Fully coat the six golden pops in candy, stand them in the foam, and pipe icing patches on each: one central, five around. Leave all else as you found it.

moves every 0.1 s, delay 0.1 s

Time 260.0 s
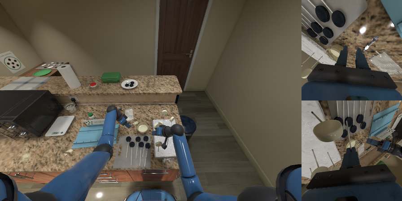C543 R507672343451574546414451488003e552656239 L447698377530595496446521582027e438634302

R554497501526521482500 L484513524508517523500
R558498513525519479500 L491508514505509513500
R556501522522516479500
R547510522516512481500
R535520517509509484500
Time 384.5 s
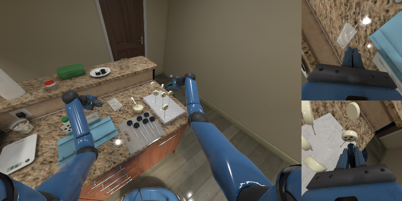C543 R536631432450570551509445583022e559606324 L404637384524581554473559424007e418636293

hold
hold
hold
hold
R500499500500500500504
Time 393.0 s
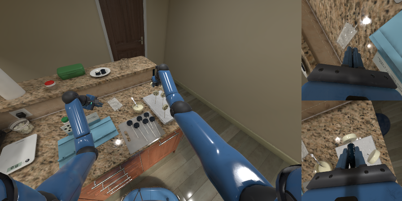C543 R508627433481587546592500539022e534591329 L404637384524581554473559424007e418636294

R503493495
R500487501
R497490505
R496497505
R497500503
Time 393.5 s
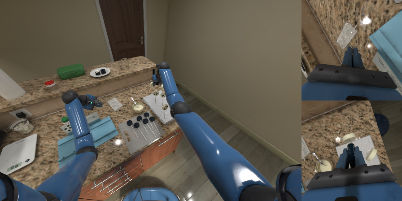C543 R508624432481587546592500539022e534591329 L404637384524581554473559424007e418636294

hold
hold
hold
R500499499500500500505
hold
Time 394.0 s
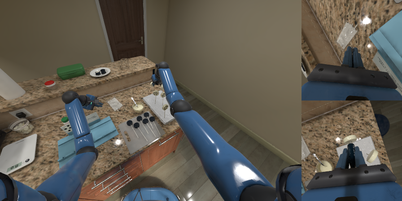C543 R508624433481587546592500539022e534589329 L404637384524581554473559424007e418636294

hold
hold
hold
hold
R500499500501500500508
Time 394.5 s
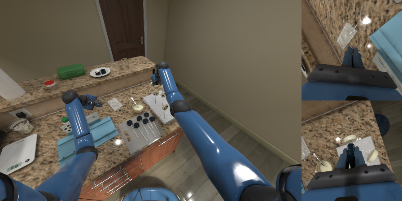C543 R508624433481587546592500539022e534589329 L404637384524581554473559424007e418636293

hold
hold
hold
hold
hold
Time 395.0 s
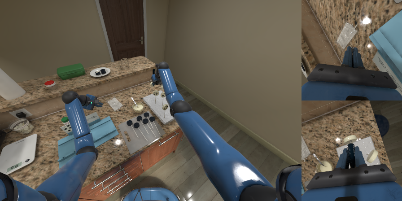C543 R508624433481586547592499539022e534590329 L404637384524581554473559424007e418636294

R503500496
R504500492
R498504491
R491508493
R490506499
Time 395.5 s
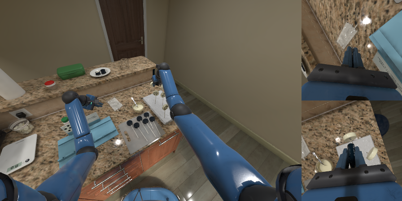C543 R507625430481586547592499539022e533596327 L404637384524581554473559424007e418636294

R494502504
R498499503
hold
hold
hold
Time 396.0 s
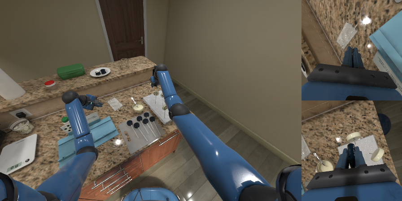C543 R505626431481586547592499539022e533594327 L404637384524581554473559424007e418636293

hold
hold
hold
R500500500500500501505
hold
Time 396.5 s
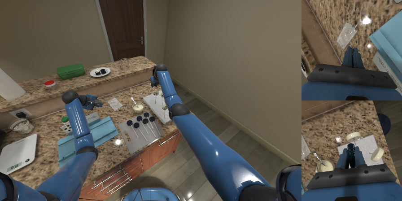C543 R505626431481586547592499539022e533594327 L404637384524581554473559424007e418636293

hold
hold
hold
hold
hold
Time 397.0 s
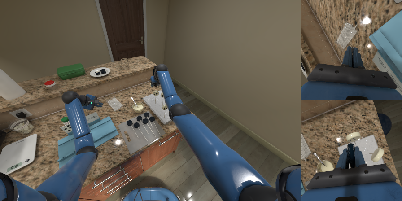C543 R505626431480586546592500539022e533594327 L404637384524581554473559424007e418636294

hold
R500499500500500500508
hold
hold
hold
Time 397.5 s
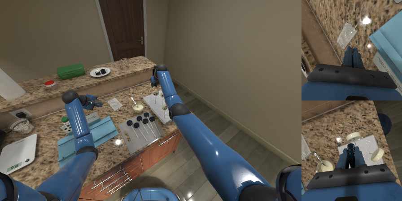C543 R505626431480586546592500539022e533594327 L404637384524581554473559424007e418636294

hold
hold
R503499496
R505500493
R505507496
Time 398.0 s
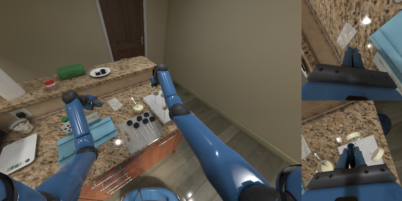C543 R505626430480586546592500539022e533595327 L404637384524581554473559424007e418636293

R504513502
R501510506
R497504506
R497500503
hold
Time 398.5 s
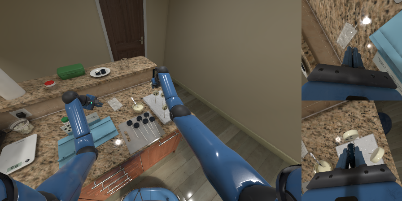C543 R506630431480586546592500539022e534595327 L404637384524581554473559424007e418636293

hold
hold
hold
R500499500500500500505
hold
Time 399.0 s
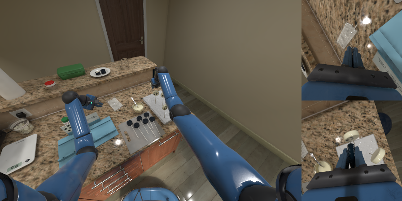C543 R506630431480586546592500539022e534595327 L404637384524581554473559424007e418636294

hold
hold
hold
hold
R500500500500500500508
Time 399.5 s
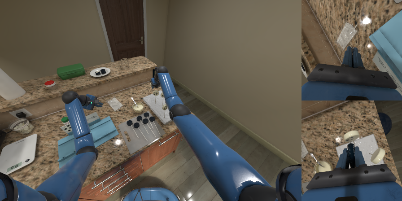C543 R506630431480586546592500539022e534595327 L404637384524581554473559424007e418636294

hold
hold
hold
hold
hold
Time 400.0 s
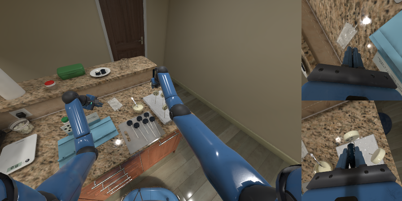C543 R506630432480586546592500539022e534595327 L404637384524581554473559424007e418636293

hold
hold
R503499496
R506499493
R510500499
